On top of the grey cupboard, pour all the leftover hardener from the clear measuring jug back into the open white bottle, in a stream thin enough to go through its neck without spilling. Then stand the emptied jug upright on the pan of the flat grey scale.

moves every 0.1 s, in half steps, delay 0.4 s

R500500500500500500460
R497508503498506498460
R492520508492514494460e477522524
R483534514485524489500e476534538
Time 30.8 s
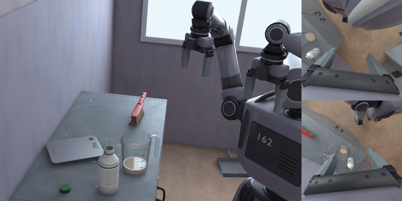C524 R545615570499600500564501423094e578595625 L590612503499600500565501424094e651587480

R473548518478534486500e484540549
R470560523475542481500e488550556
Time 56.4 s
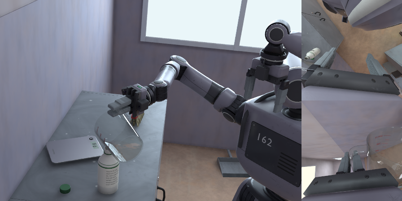C524 R477632513431505428495599511014e534629621 L590612503500600500565501424094e651587480

R461458537528508514500e530460495
R457496538532508515500
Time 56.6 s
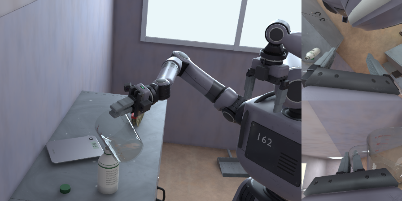C524 R478630510430510429488596526014e535623618 L590612503500600500565501424094e651587480

R455530539534508515500
R455552537532508515500
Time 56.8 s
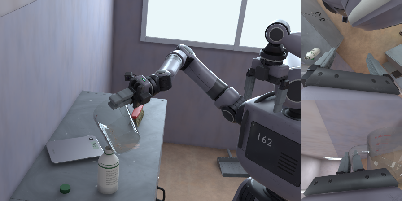C524 R477625510428512431485593533014e540616617 L590612503500600500565501424094e651587480

R453572539534508515500
R452584542536506512500
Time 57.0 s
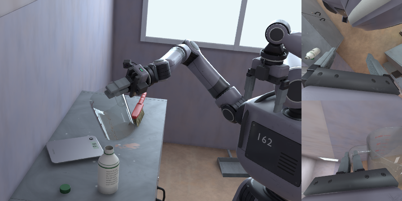C524 R473617515425516436481588544014e543611616 L590612503500600500565501424094e651587480

R452586544536506512500
R449588546536506512500
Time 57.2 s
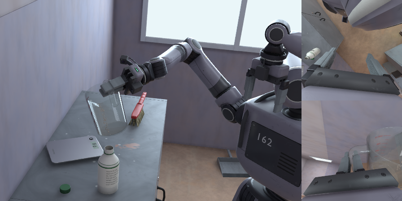C524 R469619518423519439478582553014e544609616 L590612503500600500565501424094e651587480

R448590551534506513500
R448588553533506511500
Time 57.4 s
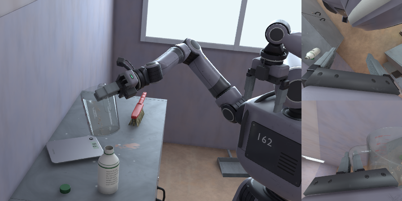C524 R464625522420521444475574563014e543611616 L590612503499600500565501424094e651587480

R449586555533506511500
R449584557533506511500e477534497
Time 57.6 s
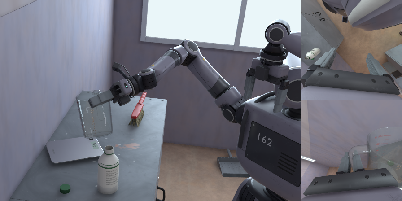C524 R458636528417525450473561575014e541613616 L590612503499600500565501424094e651587480

R448584559533506511500e475538497
R448584561533506509500e476538495
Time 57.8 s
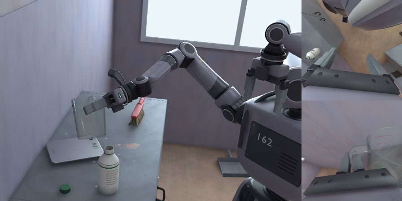C524 R452646533415527455472549582014e539616616 L590612503499600500565501424094e651587480

R449580563531506509500
R451580564530506507500
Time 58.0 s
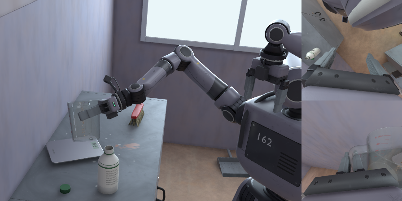C524 R447655539413529460472538588014e537619616 L590612503499600500565501424094e651587480

R454582560528506506500
R462584550522504505500
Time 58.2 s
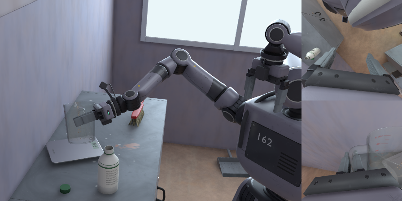C524 R441664545411530465473526593014e534623616 L590612503499600500565501424094e651587480

R476578532515504505500
R489566517
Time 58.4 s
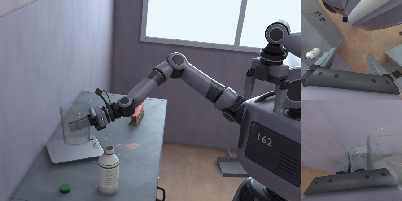C524 R437671550410531469473517595014e532627615 L590612503499600500565501424094e651587480

R497548505
R500532502
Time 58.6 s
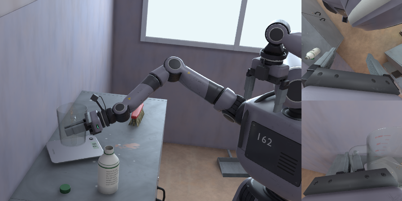C524 R432680557409531474475506597014e529631614 L590612503499600500565501424094e651587480

R502516502502500500500
hold
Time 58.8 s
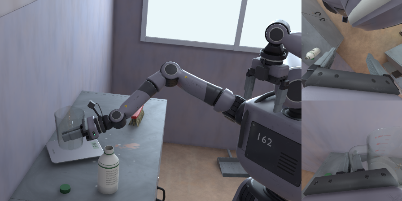C524 R428691562408531478476497597014e527636613 L590612503499600500565501424094e651587480

hold
hold
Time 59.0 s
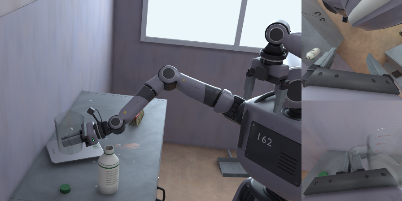C524 R427696563407531479477497597014e526640612 L590612503499600500565501424094e651587480

hold
hold
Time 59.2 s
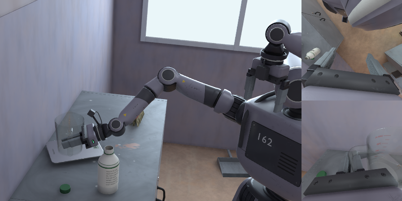C524 R427697563407530479477495597014e526641611 L590612503499600500565501424094e651587480

hold
hold
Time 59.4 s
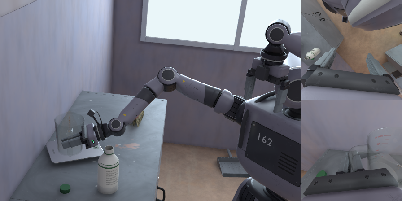C524 R427697563407530479477495597014e526641611 L590612503499600500565501424094e651587480

hold
hold
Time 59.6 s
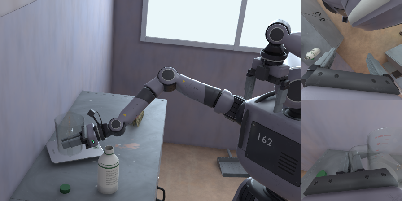C524 R427697563407530479477495597014e526641611 L590612503499600500565501424094e651587480

hold
hold
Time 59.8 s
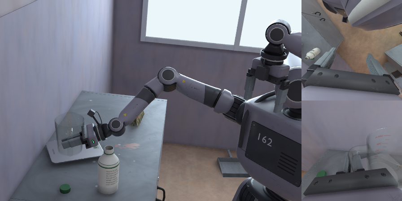C524 R427697563407530479477495597014e526641611 L590612503499600500565501424094e651587480

hold
hold
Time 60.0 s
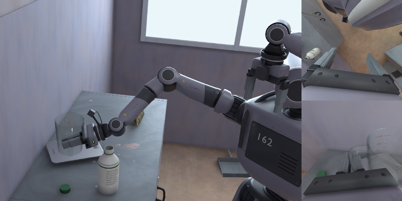C524 R427697563407530479477495597014e526641611 L590612503499600500565501424094e651587480

hold
hold
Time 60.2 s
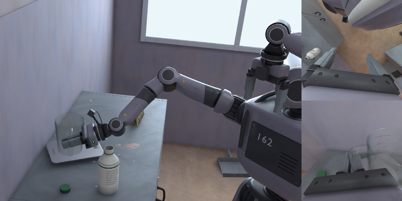C524 R427697563407530479477495597014e526641611 L590612503499600500565501424094e651587480

hold
hold
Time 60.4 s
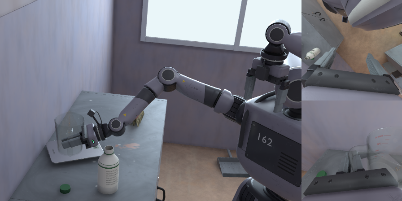C524 R427697563407530479477495597014e526641611 L590612503499600500565501424094e651587480

hold
hold
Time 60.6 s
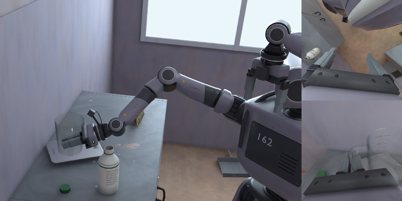C524 R427697563407530479477495597014e526641611 L590612503499600500565501424094e651587480

hold
hold
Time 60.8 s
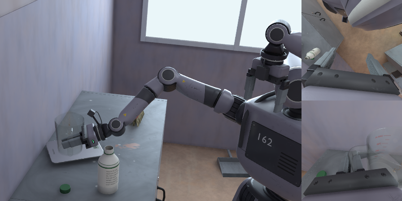C524 R427697563407530479477495597014e526641611 L590612503499600500565501424094e651587480

hold
hold
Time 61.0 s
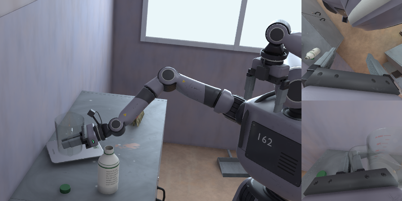C524 R427697563407530479477495597014e526641611 L590612503499600500565501424094e651587480

R500500500500500500500
hold
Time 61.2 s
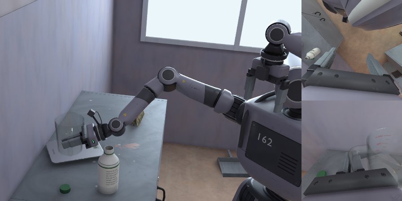C524 R427697563407530479477495597014e526641611 L590612503499600500565501424094e651587480

hold
hold
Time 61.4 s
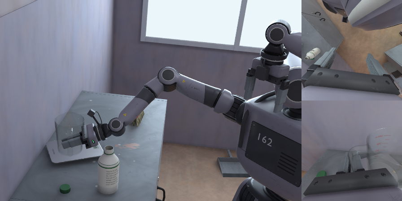C524 R427697563407530479477495597014e526641611 L590612503499600500565501424094e651587480

R500500500500500500518
R500502500
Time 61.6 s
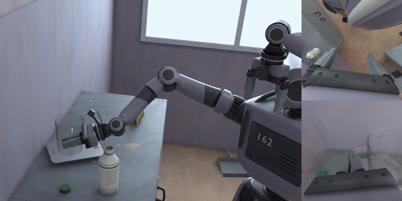C524 R427697563407530479477495597014e526640611 L590612503499600500565501424094e651587480

hold
hold
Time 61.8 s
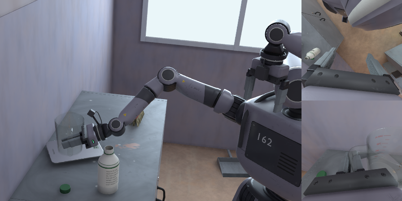C524 R427697563407530479477495597014e526640611 L590612503499600500565501424094e651587480

hold
hold
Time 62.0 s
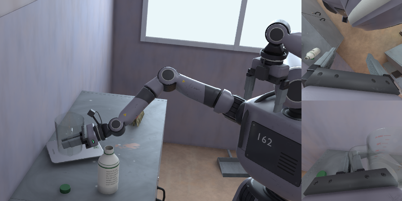C524 R427697563407530479477495597014e526640611 L590612503499600500565501424094e651587480

hold
R511500502500500498500
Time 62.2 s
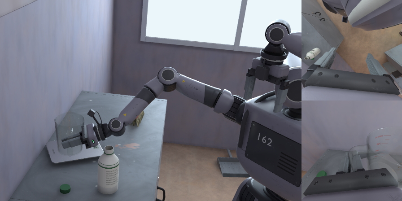C524 R427697563407530479477495597019e526641611 L590612503499600500565501424094e651587480

R528500506
R548494514
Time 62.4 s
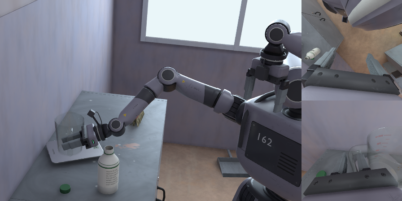C524 R427697563407530479477495597032e526641611 L590612503500600500565501424094e651587480

R568486520
R574476520
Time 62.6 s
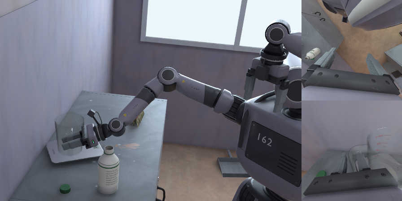C524 R427697563407530479477495597032e526641611 L590612503499600500565501424094e651587480

R572470519e544510576
R567464516e546526576
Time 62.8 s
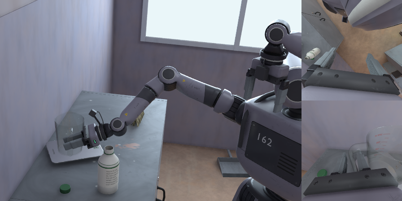C524 R430697563407531479477496597032e527640614 L590612503500600500565501424094e651587480

R558458512e543520562
R547452508e534478533
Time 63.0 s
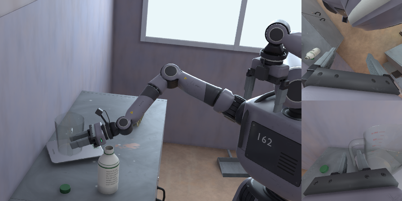C524 R437696565407531479477496597032e530639620 L590612503500600501565501424094e651587480

R539448508
R529450510
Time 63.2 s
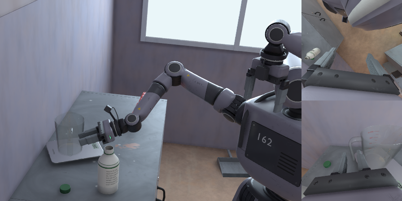C524 R445692567407531479477496597032e534640628 L590612503500600501565501424094e651587480

R518460508
R509478504
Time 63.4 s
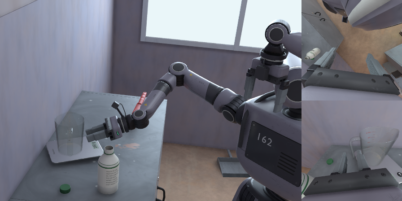C524 R450690568407531479477496597032e539642635 L590612503500600501565501424094e651587480

R502492502
hold
